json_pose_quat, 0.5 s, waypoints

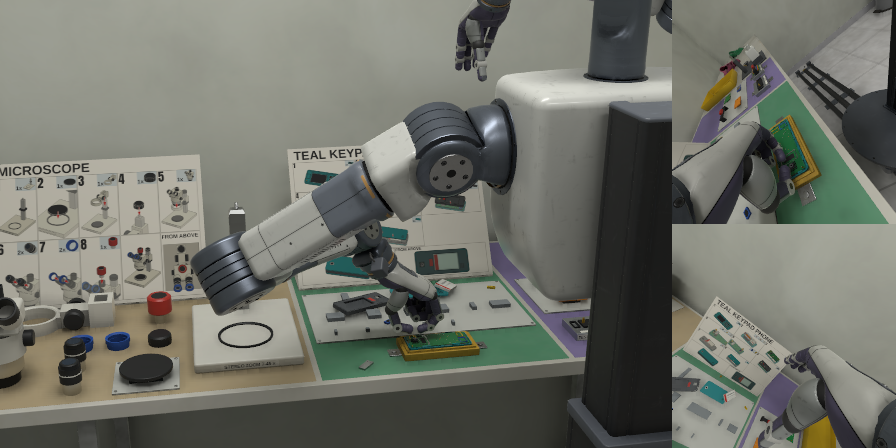R 543 29 1251, 0 0 -100, 100 0 0, 96, tips 15 -12 123, 21 106 124, 4 106 125, -13 107 122, -28 104 102. L 369 173 814, 0 0 -100, -2 100 0, 0, tips 17 -36 106, 18 -58 108, 6 -44 74, -10 -40 66, -22 -39 59. Base. Camera -1024 553 1530, 93 -16 -33, -17 -99 -1
{"right": {"position": [0.543, 0.029, 1.251], "rotation": [0.000, -0.707, -0.707, 0.000], "gripper": 0.096, "thumb": [0.015, -0.012, 0.123], "index": [0.021, 0.106, 0.124], "middle": [0.004, 0.106, 0.125], "ring": [-0.013, 0.107, 0.122], "little": [-0.028, 0.104, 0.102]}, "left": {"position": [0.369, 0.173, 0.814], "rotation": [0.001, 0.011, -1.000, 0.000], "gripper": 0.000, "thumb": [0.017, -0.036, 0.106], "index": [0.018, -0.058, 0.108], "middle": [0.006, -0.044, 0.074], "ring": [-0.010, -0.040, 0.066], "little": [-0.022, -0.039, 0.059]}, "base": [0.000, 0.000, 0.000]}

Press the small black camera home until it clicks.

{"left": {"position": [0.366, 0.175, 0.795], "rotation": [-0.001, 0.057, -0.998, -0.002], "thumb": [0.017, -0.040, 0.106], "index": [0.020, -0.051, 0.108], "little": [-0.021, -0.039, 0.059]}, "base": [0.000, -0.001, 0.000]}
